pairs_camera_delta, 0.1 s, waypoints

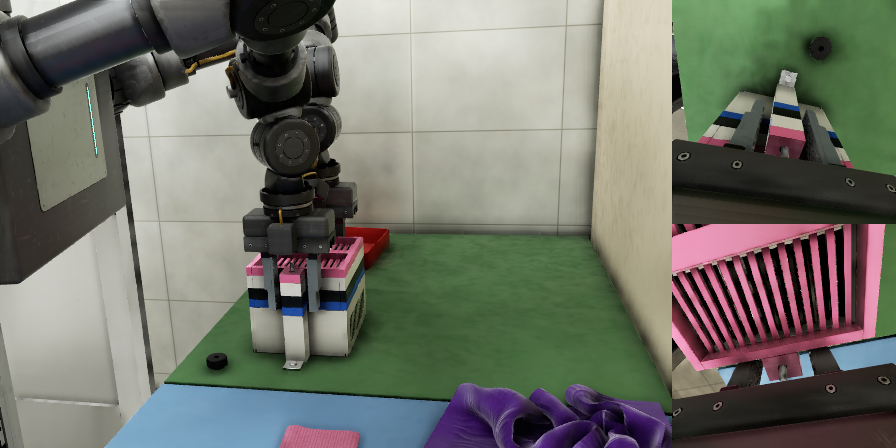R -56 101 897, 4 96 27, 98 1 -21, 44. L -21 56 1065, 4 96 26, 98 1 -20, 44. Base. Camera 419, -5 -96 -27

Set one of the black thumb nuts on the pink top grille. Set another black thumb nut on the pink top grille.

R: position x=-10 y=-60 z=-22 rotation rx=-0.3 ry=-6.1 rz=-1.7 | L: position x=+0 y=-52 z=-11 rotation rx=+0.0 ry=-0.1 rz=-0.4 | base forward=+0 left=+0 turn_left=+0.0
